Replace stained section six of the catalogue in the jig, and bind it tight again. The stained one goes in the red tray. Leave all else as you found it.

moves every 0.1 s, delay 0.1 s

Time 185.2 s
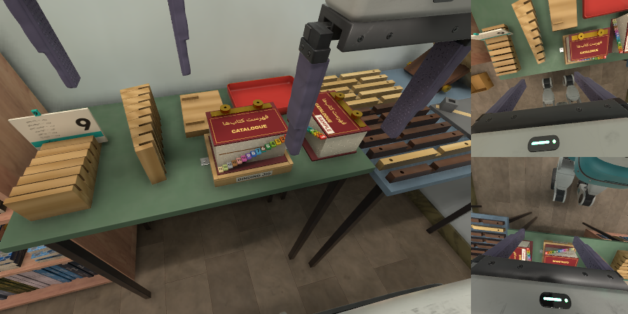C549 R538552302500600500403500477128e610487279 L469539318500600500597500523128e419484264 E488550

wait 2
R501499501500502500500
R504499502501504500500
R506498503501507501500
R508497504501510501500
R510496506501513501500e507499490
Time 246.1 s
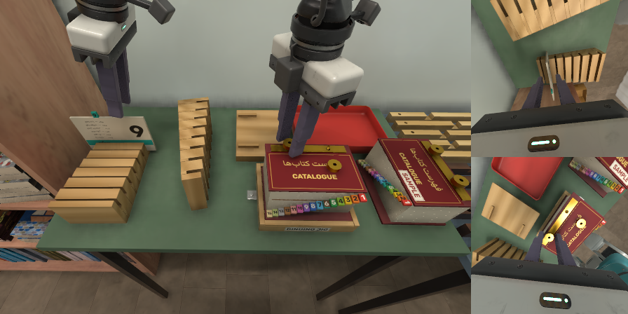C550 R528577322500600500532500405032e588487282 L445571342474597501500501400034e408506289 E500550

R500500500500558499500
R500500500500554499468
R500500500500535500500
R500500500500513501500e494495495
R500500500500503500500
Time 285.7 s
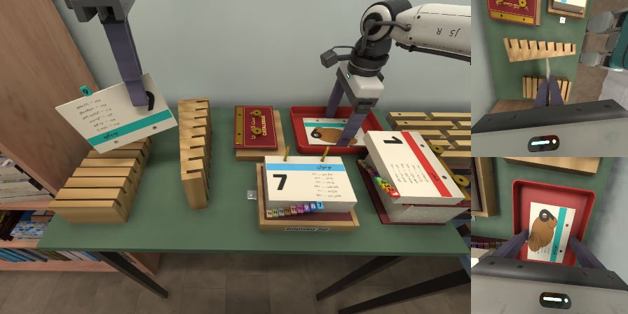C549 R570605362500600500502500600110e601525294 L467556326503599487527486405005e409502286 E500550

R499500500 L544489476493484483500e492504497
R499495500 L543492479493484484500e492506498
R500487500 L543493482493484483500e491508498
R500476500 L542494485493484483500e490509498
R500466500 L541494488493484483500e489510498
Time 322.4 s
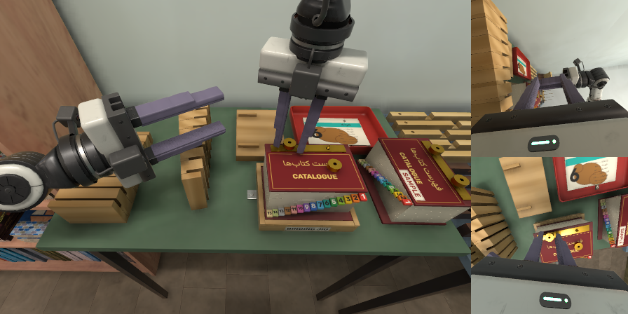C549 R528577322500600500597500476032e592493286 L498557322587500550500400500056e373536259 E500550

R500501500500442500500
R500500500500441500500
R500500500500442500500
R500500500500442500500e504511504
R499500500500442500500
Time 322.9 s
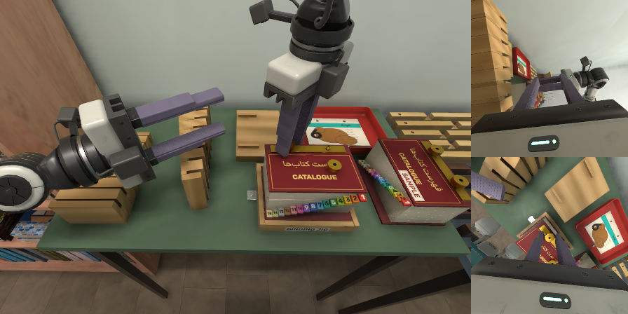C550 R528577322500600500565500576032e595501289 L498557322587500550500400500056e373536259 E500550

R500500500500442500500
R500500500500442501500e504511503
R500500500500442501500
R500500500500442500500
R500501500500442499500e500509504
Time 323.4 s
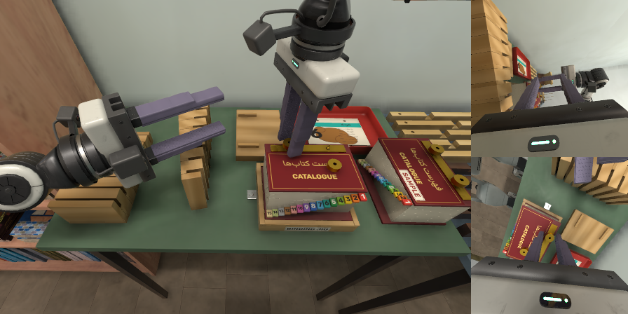C549 R528577322499600500460500592032e597507291 L498557322587500550500400500056e373536259 E500550

R500500500500441500500
R500500500500441500500
R500500500500442500500e501506502
R500500500500442500500
R500500500500442500500
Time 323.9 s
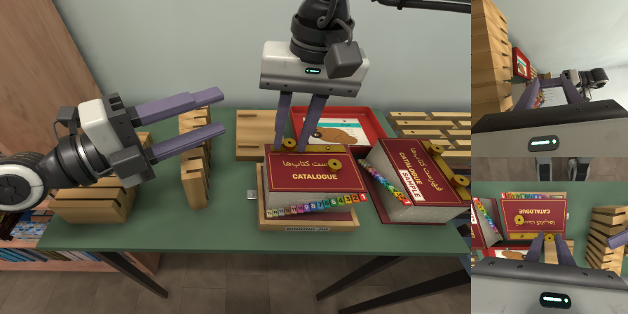C550 R528577322500600500400500504032e598512293 L498557322587500550500400500056e373536259 E500550

R500501500500442500500
R500500500500443500468e500506502
R500500500500459500500
R500500500500481500500
hold
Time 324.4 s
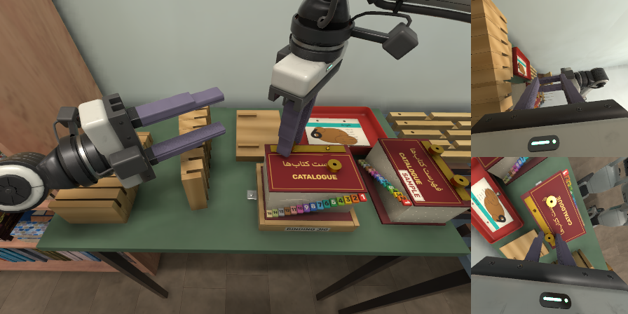C549 R528577322500600500443500418023e598516294 L498557322587500550500400500056e373536259 E500550

hold
hold
hold
R500500499500525500500
R500501499500550500500
R500501500500558500500e498491498
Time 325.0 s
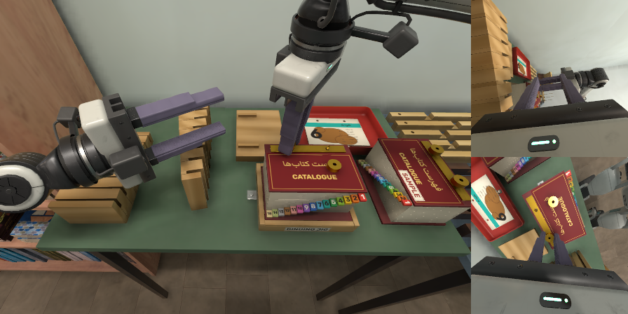C550 R528577322500600500435500424022e598516294 L498557322587500550500400500056e373536259 E500550

R500501500500558500500
R500501500500558500500
R500501500500559500500e498490497
R500501500500559500500
R500501500499558500500
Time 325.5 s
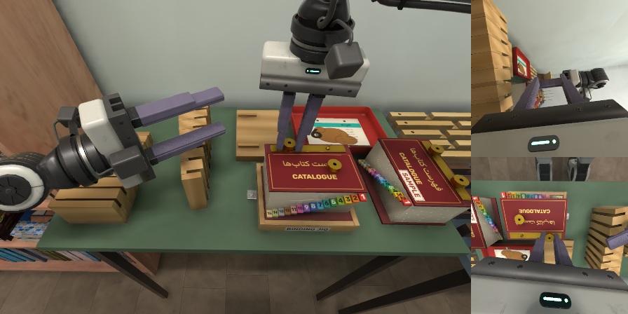C549 R528577322500600500403500525022e598511292 L498557322587500550500400500056e373536259 E500550

R500501500499558500500
R500501499500559500500e497489497
R500501499500559499500
R500501499499559500500e496487496
R500501499499558500500
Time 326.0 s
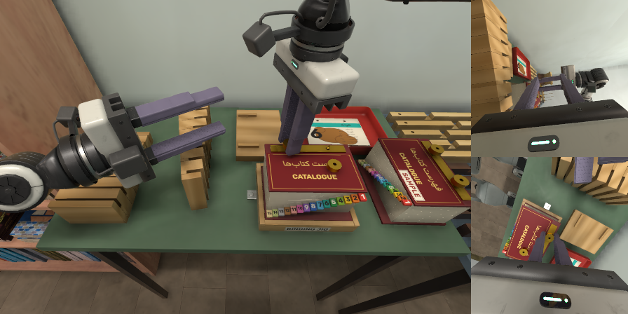C549 R528577322500600500481500598022e597506291 L498557322587500550500400500056e373536259 E500550

R500501499500558500500
R500501499499559500500
R500501499499559500500e495487495
R500501499500558500500
R500501499500558500500
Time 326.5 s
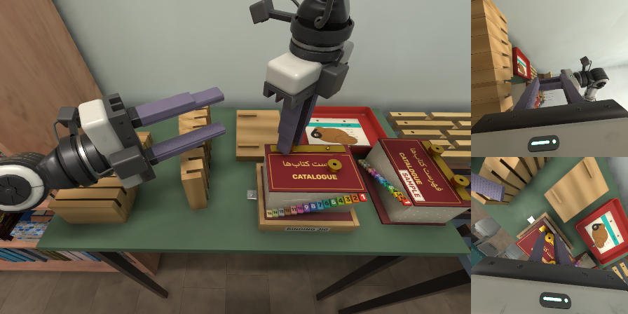C549 R528577322500600500580500560022e595499288 L498557322587500550500400500056e373536259 E500550

R500501499499559500500e493486494
R500501499499559500500
R500501499500558500500
R500501499500558500500
R500501499499559500500e489484492
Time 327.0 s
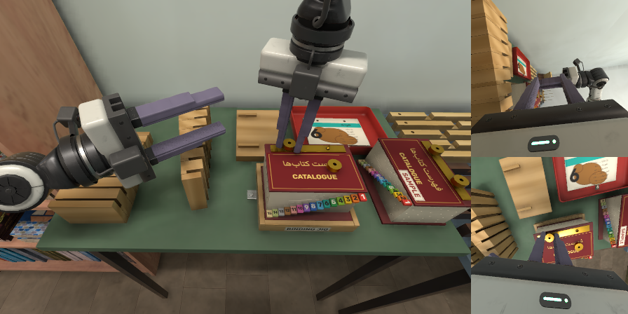C549 R528577322500600500589500454022e591491285 L498557322587500550500400500056e373536259 E500550

R500501499500559500500
R500501499500558500500
R500501499499558500500
R500501499500558500500
R500501500500554500510e480483489
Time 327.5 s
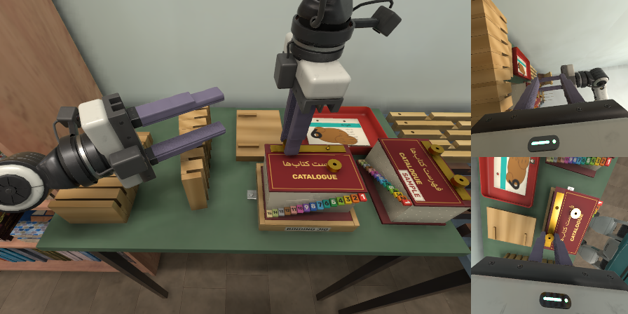C549 R528577322500600500497500400022e585483280 L498557322587500550500400500056e373536259 E500550

R500501500499533500500
R500501500500506500500
R500501500500475500500
R499500500500455500500
R500499500500460500500
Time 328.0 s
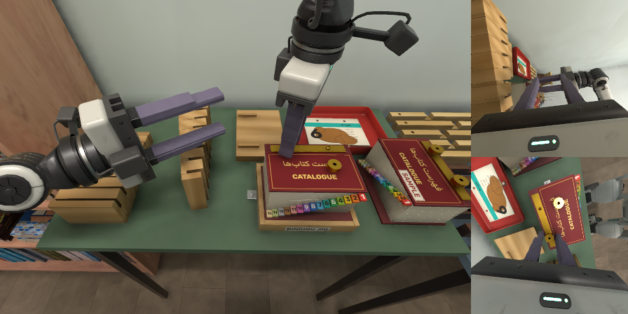C549 R528578322500600500463500407032e581479278 L498557322587500550500400500056e373536259 E500550

R500500500500473500500
R500500500500479500500
R500500501500481500500
R500500500500481500500
R500500500500478500500
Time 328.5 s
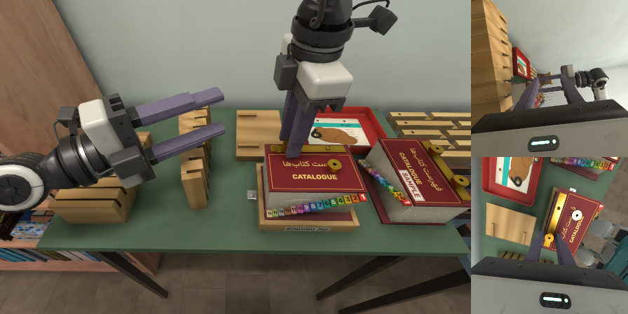C549 R528578322500600500518500402032e586484281 L498557322587500550500400500056e373536259 E500550

R500500500500465500500
R500500500500450500500
R500500500500443500500e509513507
R500500500500442500500
R499500500500442500500
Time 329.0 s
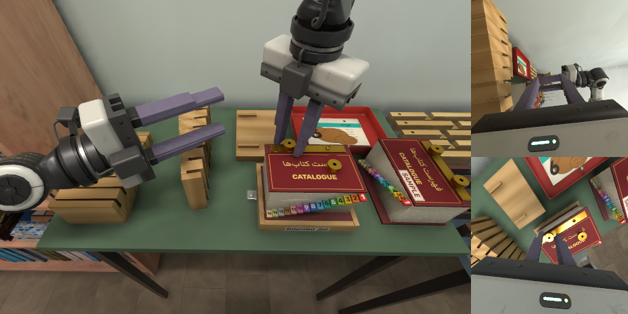C549 R528578322500600500587500451032e591492285 L498557322587500550500400500056e373536259 E500550

R500501500500442500500
R500500500500442500500e507513505
R500500500500442501500
R500500500500442501500
R500501500500442500500e504511505
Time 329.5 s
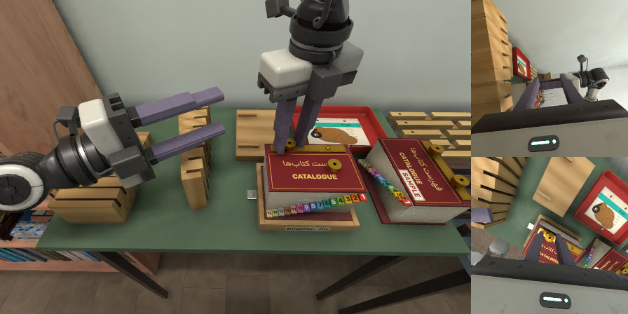C549 R528577322500600500588500547032e594498288 L498557322587500550500400500056e373536259 E500550

R500500500500442500500
R500500500500442500500
R500500500500442500500
R500500500500442500500e502509503
R500500500500442500500
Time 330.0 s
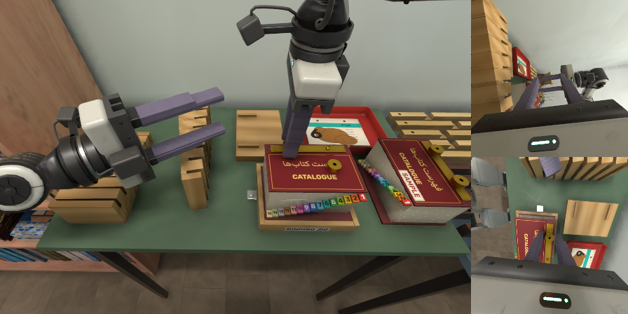C549 R528577322500600500496500600032e596505291 L498557322587500550500400500056e373536259 E500550

R500500500500442500500
R500501500500442500500e500509504
R500501500500441500500
R500500499500441500500
R500500500500442500500e502508502
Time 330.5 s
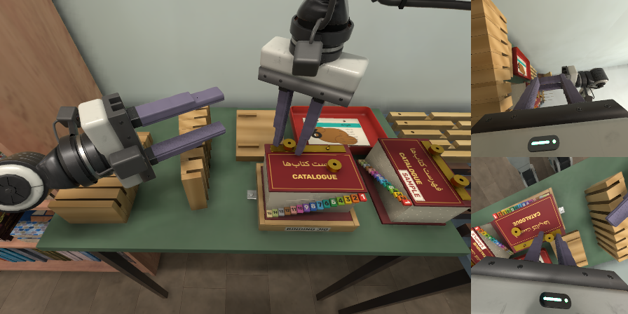C549 R528578322500600500409500541032e597511292 L498557322587500550500400500056e373536259 E500550

R500500500500442500500
R500500500500442500500
R500500500500442500500e500507502
R500500500500446500468
R500500500500466500500
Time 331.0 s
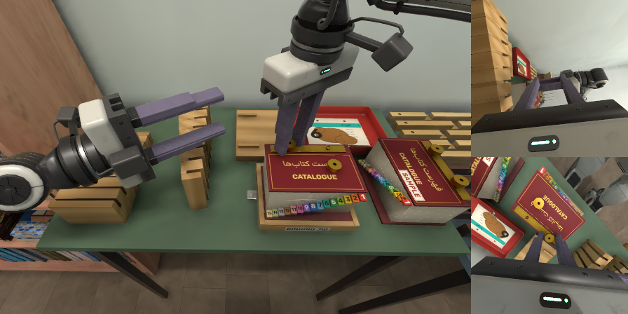C549 R528577322500600500423500436032e598515294 L498557322587500550500400500056e373536259 E500550

R500500500500487500500
R500500500
hold
R499500500500500500500
hold
hold
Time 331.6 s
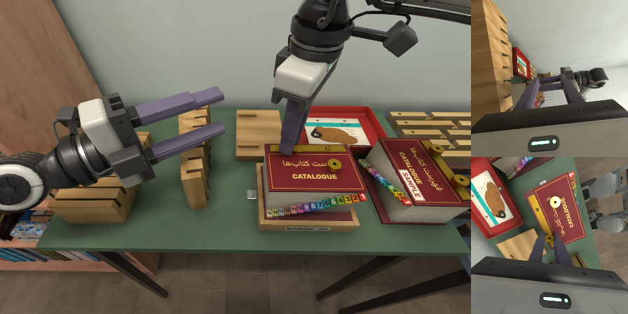C549 R528577322500600500447500415022e598517294 L498557322587500550500400500056e373536259 E500550

hold
R500500499500525500500
R500500499500550500500e500492498
R500500500500558500500
R500500500500555500500
R500500500500542500500
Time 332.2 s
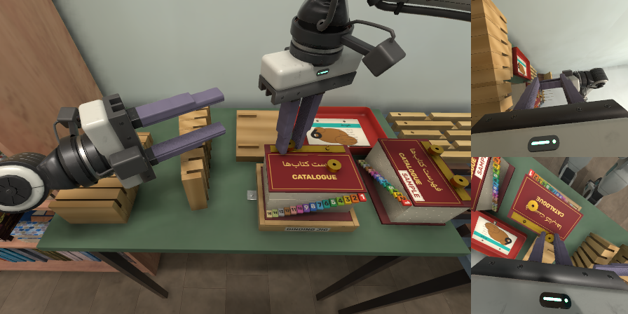C549 R528578322500600500405500469022e598515294 L498557322587500550500400500056e373536259 E500550

R500500500500527499500e499493498
R500500500500521500500
R500500500500520500500
R500500500500519499500
R500500500500522500500
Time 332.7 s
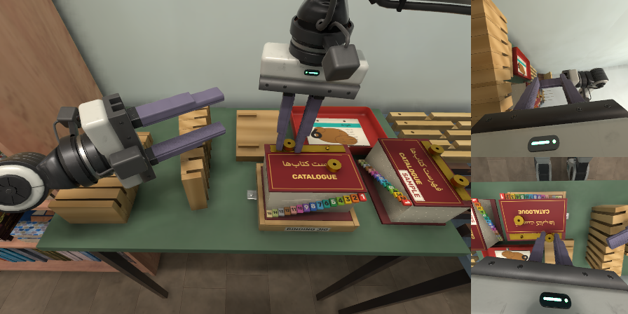C549 R528578322500600500402500520022e598512293 L498557322587500550500400500056e373536259 E500550

R500500500500536500500
R501500500500550500500e498490497
R501500500499557500500
R501500500499558500500
R500500500500558500500e497488496
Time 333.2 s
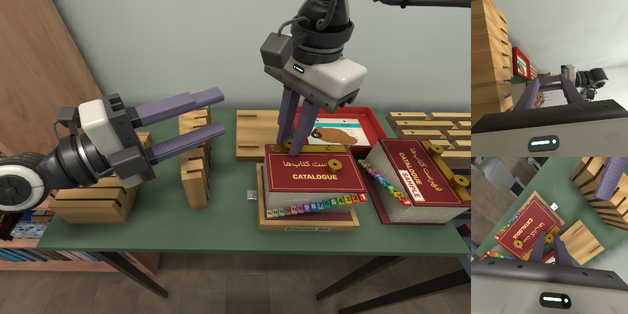C549 R528578322500600500449500586022e597508292 L498557322587500550500400500056e373536259 E500550

R500500499500556499500
R500500499500542500500
R500500499500527500500
R500500499499521500500
R500500499499520500500
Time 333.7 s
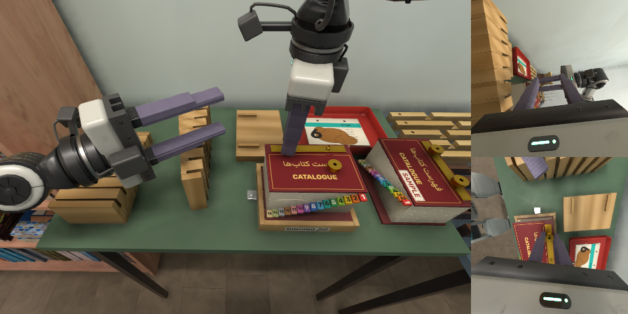C550 R528578322500600500530500595022e596503290 L498557322587500550500400500056e373536259 E500550

R500500499500519500500
R500500499500522500500e497492497
R500500499499536500500
R500500499499548500500
R500500499500540500500
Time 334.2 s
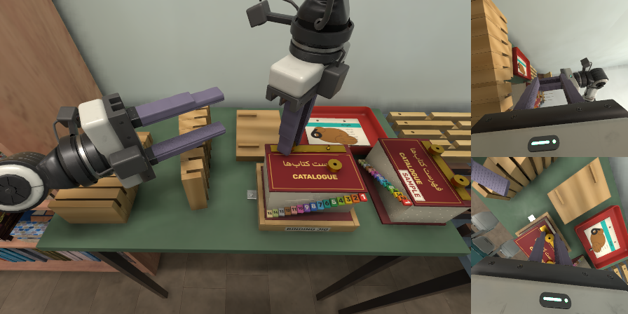C549 R528578322500600500573500568022e595500289 L498557322587500550500400500056e373536259 E500550

R500500499500527500500
R500500499499521500500
R500500499499519500500
R500500499500519500500e497493497
R500500499500522500500
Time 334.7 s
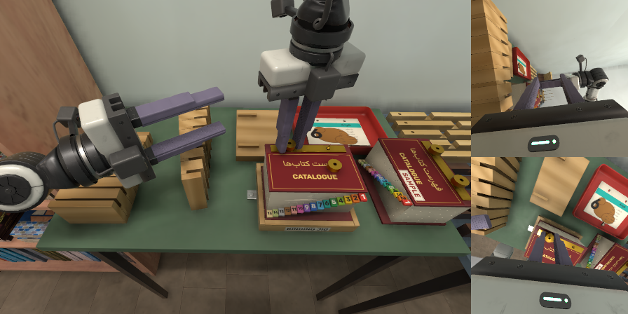C550 R528578322500600501598500521022e593496287 L498557322587500550500400500056e373536259 E500550

R500500499499535500500
R500500499499550500500
R499500499500557500500e491485493
R499500499500556500500
R499500499500542500500
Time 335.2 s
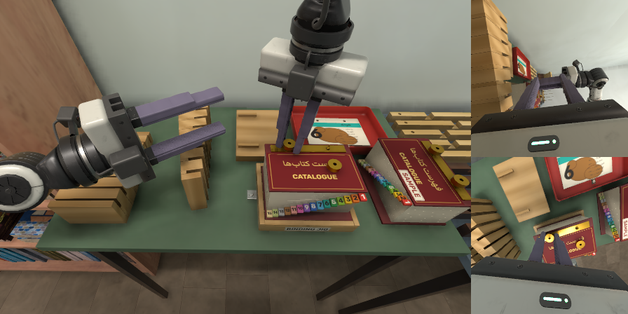C549 R528578322500600500584500445022e591492285 L498557322587500550500400500056e373536259 E500550

R499500499500527500500
R499500499500521500500
R499500499500519500500
R499500499500519500500
R499500499500522500500
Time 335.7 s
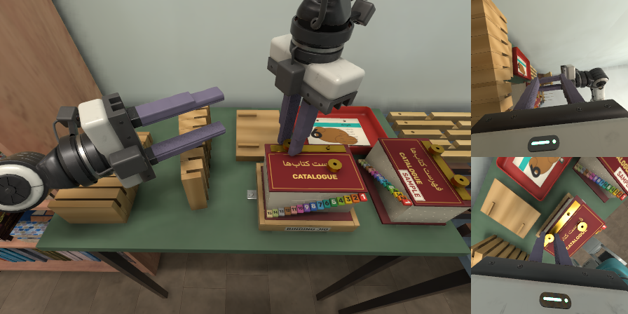C550 R528578322500600500546500411022e588487283 L498557322587500550500400500056e373536259 E500550

R499500499500535500500e490488494
R499500499500550500500
R499500499500557500500
R499500500500554500510e481484489
R499500500500533500500
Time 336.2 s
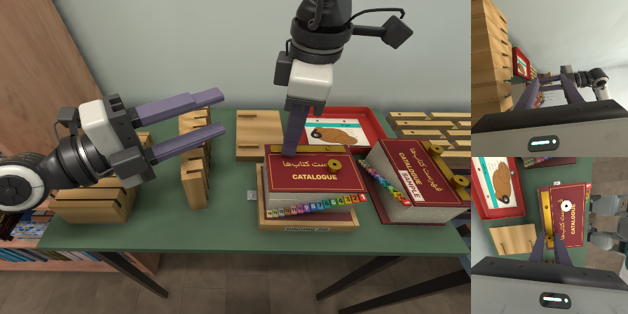C549 R528578322500600500465500406022e583481279 L498557322587500550500400500056e373536259 E500550

R499500500500506500500
R500500500500475500500
R500500500500455500500
R501501500500460500500
R500500500500473500500
